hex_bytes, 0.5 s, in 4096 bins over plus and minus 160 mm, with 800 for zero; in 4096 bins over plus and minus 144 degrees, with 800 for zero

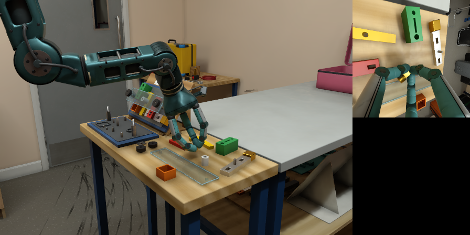R 51 302 749, 40 89 -22, 5 -27 -96, 4, tips 0 -12 151, 3 2 150, -14 8 152. Base. Camera 1192, 0 29 96, 100 1 0

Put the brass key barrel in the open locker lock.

88779E80F829881793FFF80080F7FF800800800800800800800800800
